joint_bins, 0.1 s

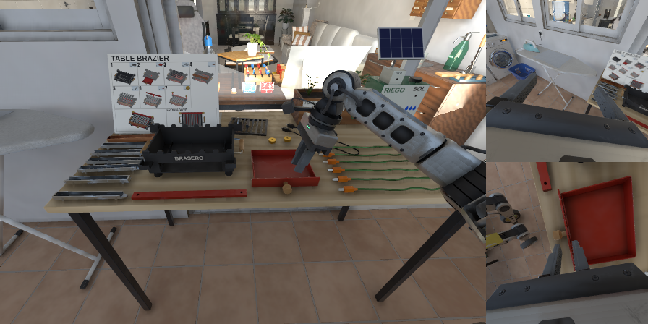R joints 48 58 -31 95 -99 100 -45, 464 -332 83, 9 26 -96, 94 -34 0, 22. L joints 64 129 -19 124 -79 52 22, 332 432 467, 94 19 -29, 14 -97 -18, 110. Torso joints 352. Base. Head -23 37. Camera 120 -33 418, 74 -30 -61, -38 -92 0

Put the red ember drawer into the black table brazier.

128 128 127 127 126 128 127 50 128 128 128 128 128 128 128 255 128 128 128 128 128 128
